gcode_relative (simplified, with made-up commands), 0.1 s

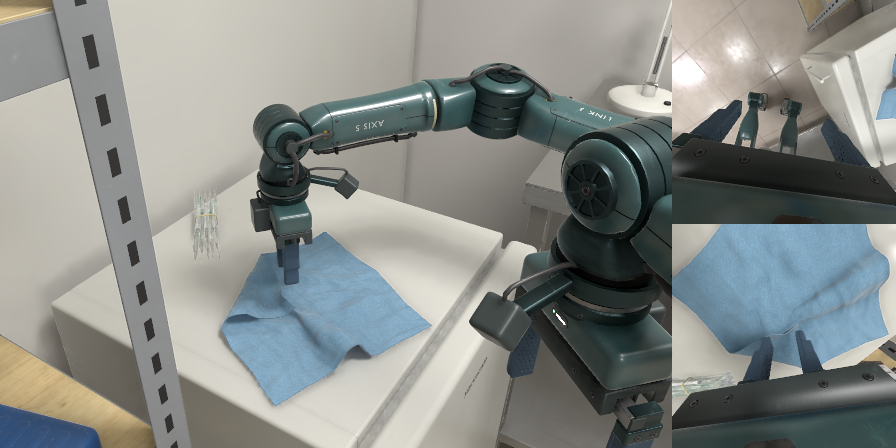R 546 -454 73, 0 -1 -100, -3 100 -1, 32. L 416 -5 233, 0 0 -100, 0 -100 0, 110. Camera 661 261 614, -21 -81 -54, -97 25 0

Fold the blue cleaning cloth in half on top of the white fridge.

T1 G91 G1 X0.9 Y1.6 Z-2.9 A0.2 B-0.1 C-0.4 S32.5
